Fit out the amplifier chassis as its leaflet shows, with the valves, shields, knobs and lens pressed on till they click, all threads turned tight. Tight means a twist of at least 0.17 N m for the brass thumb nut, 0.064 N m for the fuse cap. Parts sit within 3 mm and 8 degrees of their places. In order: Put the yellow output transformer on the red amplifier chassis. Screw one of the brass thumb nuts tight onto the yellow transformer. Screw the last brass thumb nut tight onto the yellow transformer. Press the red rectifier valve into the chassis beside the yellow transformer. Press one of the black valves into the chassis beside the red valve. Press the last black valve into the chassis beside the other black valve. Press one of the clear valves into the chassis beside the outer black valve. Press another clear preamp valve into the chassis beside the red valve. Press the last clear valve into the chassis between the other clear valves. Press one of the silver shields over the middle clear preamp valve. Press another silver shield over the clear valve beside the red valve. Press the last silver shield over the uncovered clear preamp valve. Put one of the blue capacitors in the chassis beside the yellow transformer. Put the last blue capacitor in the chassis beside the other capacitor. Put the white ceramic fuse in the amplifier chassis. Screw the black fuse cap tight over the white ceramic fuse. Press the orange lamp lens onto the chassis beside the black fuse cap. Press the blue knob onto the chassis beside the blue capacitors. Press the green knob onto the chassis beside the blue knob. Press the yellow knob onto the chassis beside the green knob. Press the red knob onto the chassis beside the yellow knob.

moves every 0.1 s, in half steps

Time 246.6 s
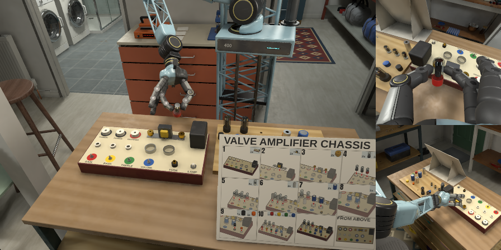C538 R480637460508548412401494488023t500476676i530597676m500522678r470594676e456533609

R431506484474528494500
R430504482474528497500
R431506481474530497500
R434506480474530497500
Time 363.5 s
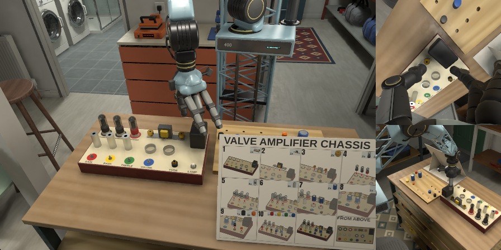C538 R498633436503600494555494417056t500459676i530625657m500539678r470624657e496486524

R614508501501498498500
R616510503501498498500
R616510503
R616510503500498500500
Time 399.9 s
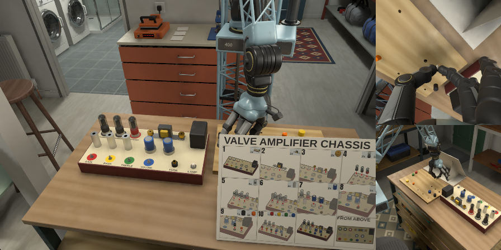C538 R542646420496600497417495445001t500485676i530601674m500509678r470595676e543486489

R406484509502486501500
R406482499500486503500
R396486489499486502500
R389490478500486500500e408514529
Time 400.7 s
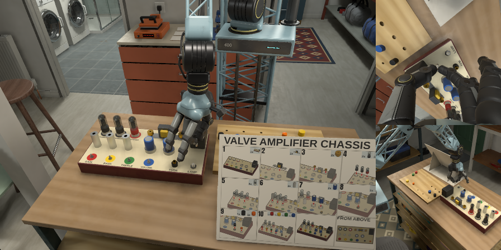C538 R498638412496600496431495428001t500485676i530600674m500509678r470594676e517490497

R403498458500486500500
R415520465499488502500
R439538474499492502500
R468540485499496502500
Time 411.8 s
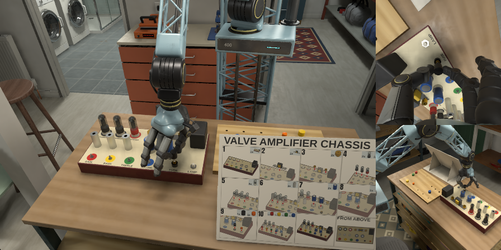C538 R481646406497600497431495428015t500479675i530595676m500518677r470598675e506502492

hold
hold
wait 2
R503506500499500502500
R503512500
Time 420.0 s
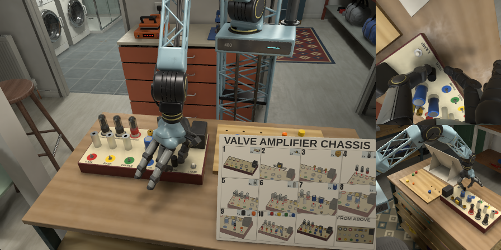C538 R483653401497600497431495428026t500474676i530624657m500523678r470624657e506508487

R526500544t500503499r500501500e484474533
R498500524t500498501
R481506518
R476504527
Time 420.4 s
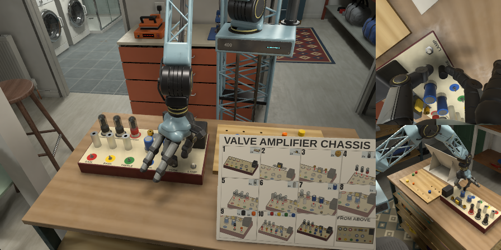C538 R486653406497600496432495427027t500476676i530624657m500526679r470625657e506504490

R478504534m500497499
R473504534t500499500m500492498
R462504500m500487497
R459502462m500488497
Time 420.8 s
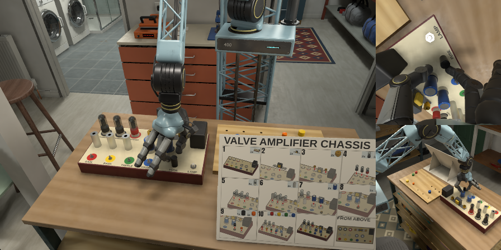C538 R479653411497600496431495428027t500474676i530624657m500525678r470625657e503503493

R481504457m500498499
R510504475i500501499m500502501
R526500477
R532504467
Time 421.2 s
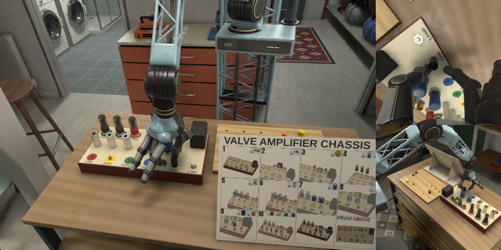C538 R477653406497600497431495428029t500471677i530625657m500523678r470625657e502507490

R532502457t500504499m500501500
R533502455t500507499
R541504474t500511498
R527504514t500513497
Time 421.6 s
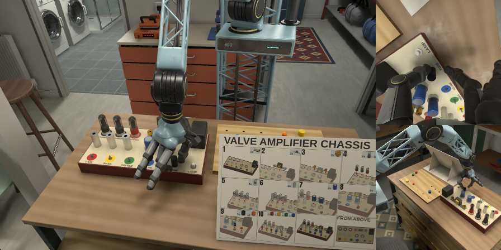C538 R483653400497600497432496427029t500472677i530625656m500524678r470625657e505508486

R510500529t500504499
R500500516t500499500
hold
hold
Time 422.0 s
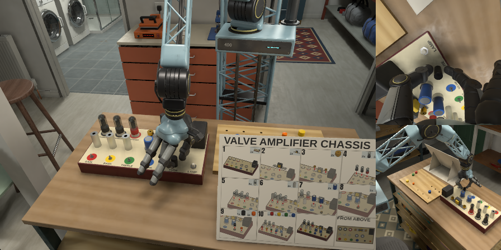C538 R484653404497600496431495428025t500475676i530625656m500524678r470625657e506506488

R492502507500490500500e461508523
R486502514500478500500
R488504511500472500500
R498502503500472500500
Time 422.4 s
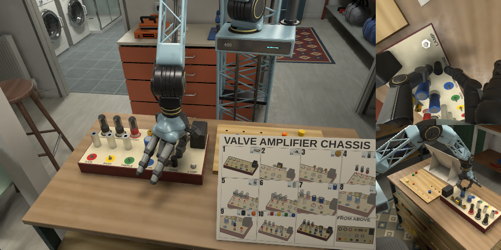C538 R481653406497600496441495419026t500475676i530625656m500524678r470625657e502506491

R505504497500482500500
R503502500
hold
hold
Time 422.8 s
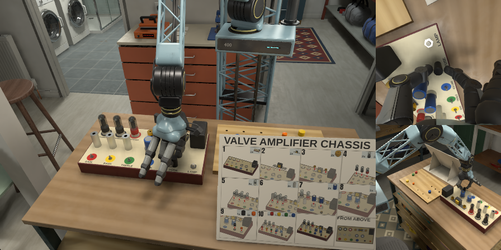C538 R481653406498600495448495415026t500475676i530625656m500524678r470625657e501506492

Rt500501500m500498500
Rt500504500m500495500
hold
Rt500504500m500495500
Rt500501500m500498499
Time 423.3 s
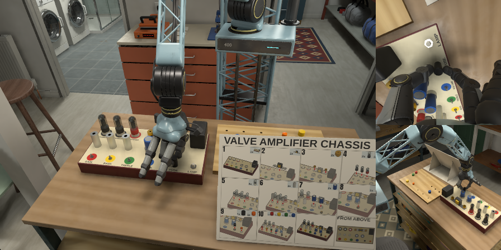C538 R481653406498600495447495415020t500478676i530625656m500520679r470625657e501506492

Rt500508497i500496503m500486494r500498502
Rt500517493i500493506m500473488r500494505
Rt500522490i500492506m500465483r500492507
R503502500500502500500i500492506r500492506
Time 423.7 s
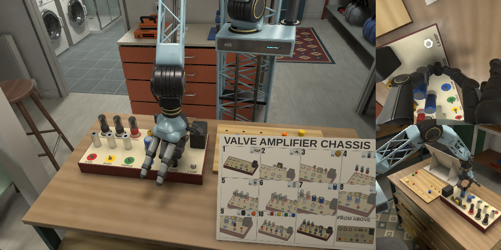C538 R481653406498600495447495415016t500479675i530617662m500518677r470619662e501506492

R503502500500514500500t500522490i500492506r500492506
R503500500502526501500i500492505r500492506
R503500500502532501500i500492505r500492505
R503500500500532500500i500492505r500492505
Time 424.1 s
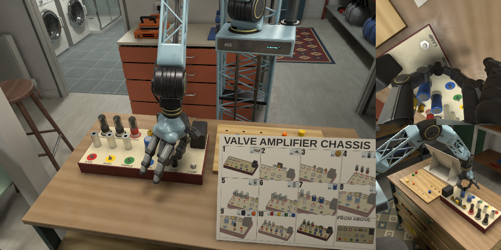C538 R481653406497600496433495426015t500480675i530608669m500518677r470608670e504506490

R503500500500532500500t500521491i500493504r500494504
R503502500500494500500i500493504r500493504
Ri500493504r500495502
R503500500500492500500i500494503r500498501
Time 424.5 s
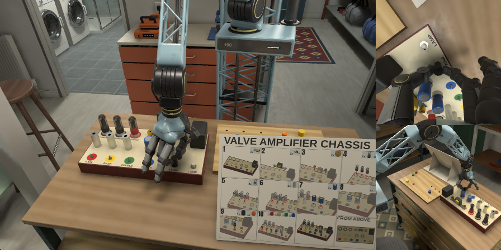C538 R481653406497600496433495426015t500480675i530599674m500518677r470600674e504505490

Ri500494503r500497501
Rr500496502
Rt500516494i500499501m500474489r500498501
R503500500t500506498i500501499m500491497r500502499
Rt500499500i500502499m500500501
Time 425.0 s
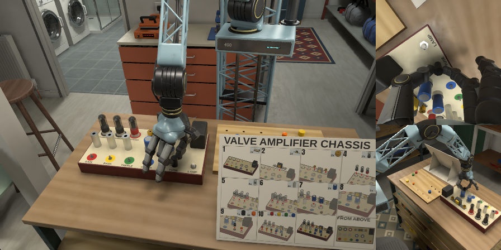C538 R481653406497600496432494427016t500479675i530595676m500518678r470599675e505505490

R503498500m500500499
Rm500500499
Rt500499500m500500499
R501496498t500497499m500502499r500501500
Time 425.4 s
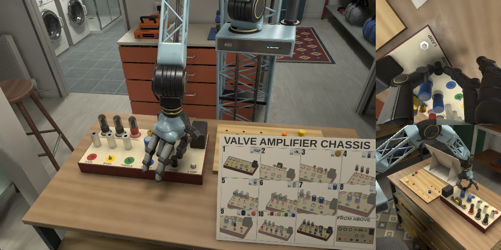C538 R482653406497600496432495427020t500478675i530597675m500521678r470600674e505505490

R501482498t500492500i500509495m500507500r500509495
R504466501t500491500i500516491m500508500r500516490
R518444507t500494501i500516490m500505501r500517488
R534430512500498500500t500498500i500514490r500512491
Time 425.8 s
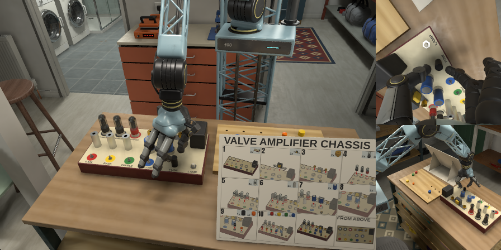C538 R483646406497600496432495427035t500470675i530611667m500528678r470615665e507500493

R563436524i500511492r500509493
R589460535503496500500i500509493r500506495e522450540
R603486541503496500500t500500501
R606502541503496500500i500503497r500502498
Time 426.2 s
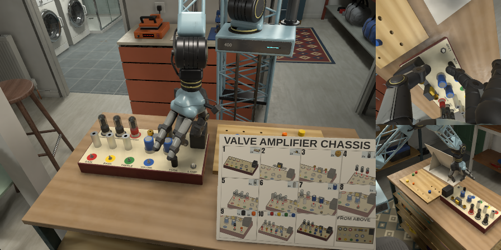C538 R499636413496600496434494425035t500470675i530623658m500528678r470624658e516489499

R606512541501496498500
R606516541501494498500
R604520542i500501500
R604520542503496500500i500501500
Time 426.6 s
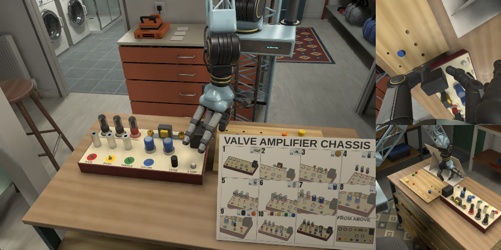C538 R521638422497600496436495423035t500469676i530625657m500528678r470625657e527483499

R606520544503496500500e525482510
R606518541501496498500
R604518542501496498500
R606518541501496498500
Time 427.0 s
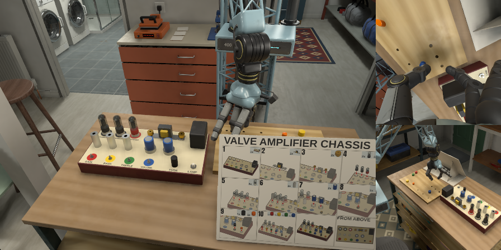C538 R543642431497600496439495421035t500469676i530625657m500528678r470625657e538479498

R607518542501494498500
R604520542
R604520542500496500500
R606520541500496500500
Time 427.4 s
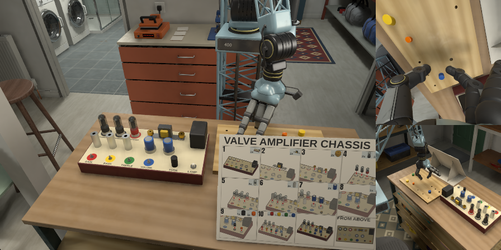C538 R565645440498600496441496419035t500469676i530625657m500528678r470625657e552478497

R604524542503496500500e537496499
R597534539503496500500e536504490
R576550530501496498500
R552562518
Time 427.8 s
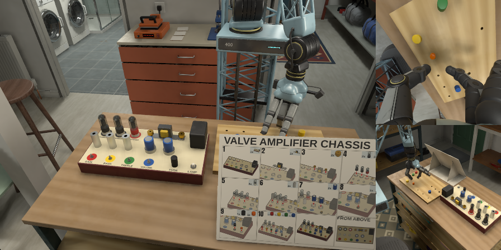C538 R585651448497600497444496417035t500469676i530625657m500528678r470625657e565480493

R524556509
R503542500
R488524496
hold
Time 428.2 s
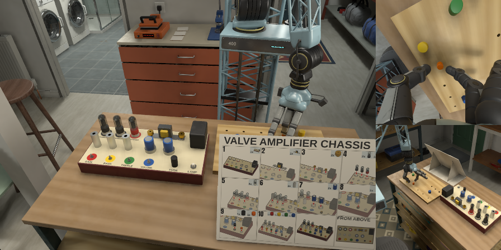C538 R589660450498600497444496417035t500469676i530625657m500528678r470625657e568485486

R494504495
hold
hold
hold
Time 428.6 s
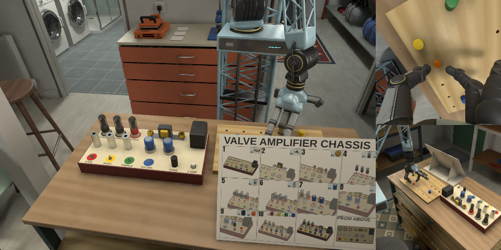C538 R587660450499600497444497417035t500469676i530625657m500528678r470625657e569485486

hold
hold
hold
hold
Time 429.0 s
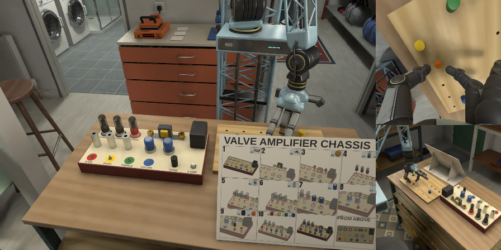C538 R588660450498600497444497417035t500469676i530625657m500528678r470625657e571485487

hold
R498506496
hold
hold
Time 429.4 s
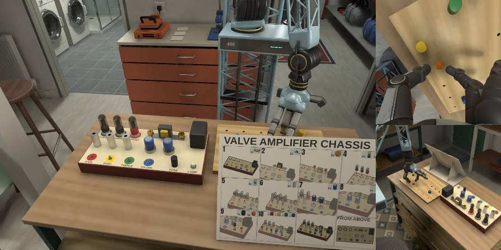C538 R589660450498600497444496417035t500469676i530625657m500528678r470625657e570485486

hold
R491504495
R495510496t500504500m500496500
R498522496500498500500t500508500m500492500
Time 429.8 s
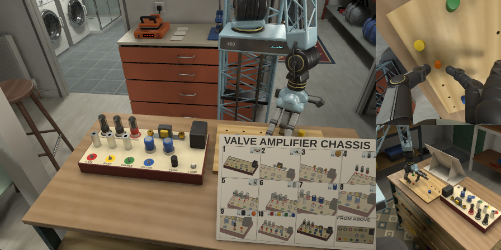C538 R588661450498600497444497417034t500470676i530625657m500527678r470625657e568486486

R498530496t500511500m500490500
R502528497t500512500m500489500
R505520497t500508497i500499501m500488496r500498502
R504510498t500518492i500496504m500472487r500493506
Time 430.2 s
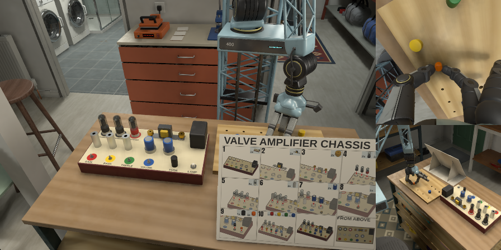C538 R587666449499600497444497417014t500481676i530625657m500518678r470624657e571489482

Rt500526486i500492507m500460476r500493506
Rt500524488i500491507m500463479r500492506
Rt500520491i500492507m500470485r500492506
Rt500514495i500492506m500478491r500492506
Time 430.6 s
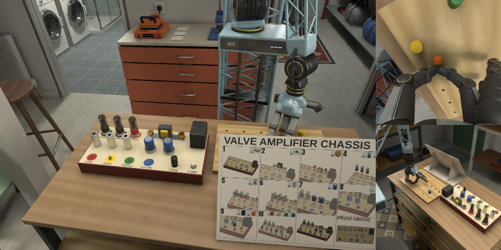C538 R588666450498600497444496417000t500488672i530615665m500505673r470615665e571489482

R495494496t500507498i500492505m500491497r500492505
R491476495501500498500t500508497i500492505m500489495r500492505
R487468494t500497503i500515488m500508504r500515488
R492482494t500500501i500516488m500499501r500515489
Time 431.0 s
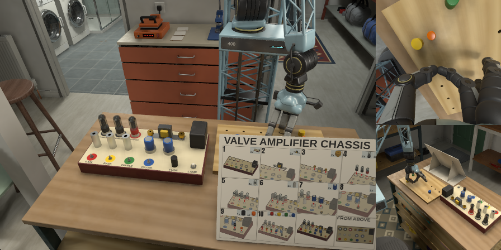C538 R586661449499600497445497417000t500487674i530611668m500507675r470610668e566486485

Rt500496502i500513490m500507503r500514490
Rt500498501i500505495r500506495
R504502498
Rt500498501i500501499m500503501
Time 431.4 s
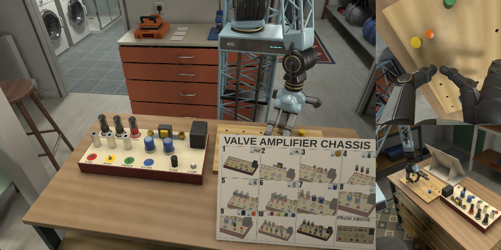C538 R586661449499600497445497417005t500485676i530621660m500513677r470623658e566486486

R505494497500502500500t500495501i500503497m500505501r500502498
R508482496500508500500t500492500i500503497m500508500r500503497
R515478494500516500500t500489500i500505496m500510500
R523486490500524500500t500488500m500511500
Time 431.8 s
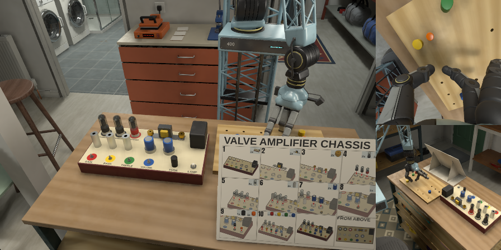C538 R587657449499600497440497420020t500478676i530621661m500521678r470623659e567483488

R528494487502530501500t500489500m500510500
R531496487502534501500t500493500i500503497
R531498487500536500500
R531502487500536500500
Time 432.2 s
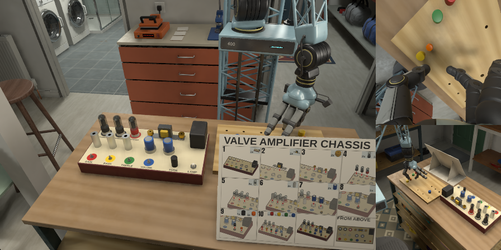C538 R594655447498600498422497437039t500468676i530623659m500530678r470622659e573483489

R531502487500536500500i500503497
R527502486500536500500
R530504488500536500500
R533506488500536500500
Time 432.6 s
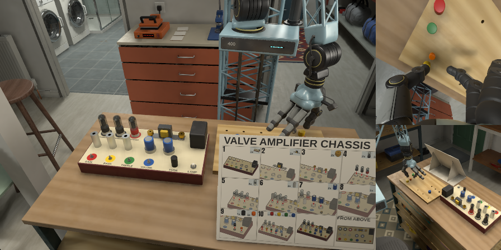C538 R600655444497600499408497460040t500467676i530622659m500530678r470622659e580484489

R530510488500532500500
R524514489500528500500e535502507
R517522491500520500500e527504501
R509526495e521506499
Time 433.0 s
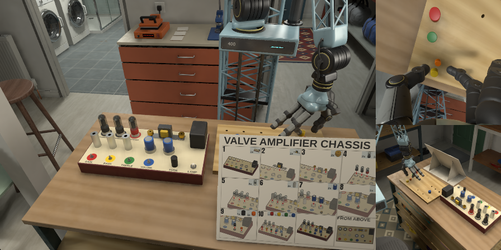C538 R605658443497600500402497480040t500467676i530622659m500530678r470622659e586486487

R501524498e516502502
Re511496509
hold
R500504497
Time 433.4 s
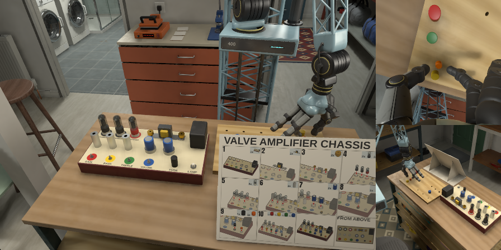C538 R605660443497600500402497481040t500467676i530622659m500530678r470622659e587488485

R500504497
hold
hold
hold
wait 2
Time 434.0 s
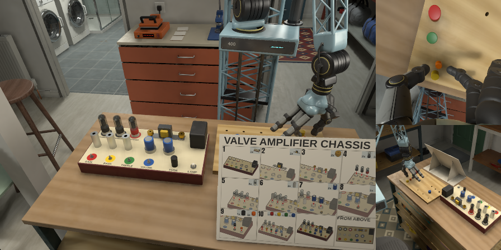C538 R605660443497600500402497481040t500467676i530622659m500530678r470622659e587488485

hold
R497504498
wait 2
R500502497
hold
R500506497
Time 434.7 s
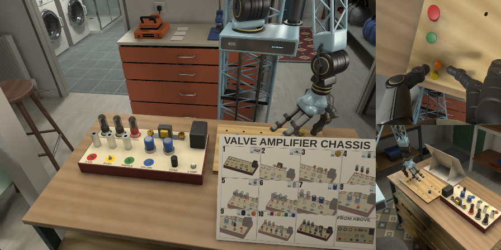C538 R605660442497600500402497481040t500467676i530622659m500530678r470622659e587488485

R500518497499500502500
R500528497
R501530498
R498524499
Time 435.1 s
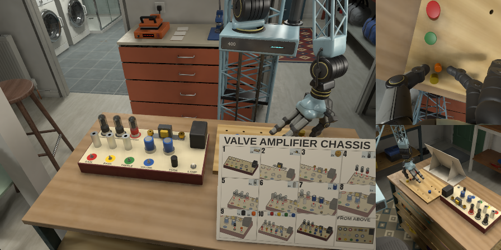C538 R605665442496600499402496481040t500467676i530622659m500530678r470622659e589491483

R500512497
hold
hold
Rt500501500i500503498r500502498
Rt500505500m500496500
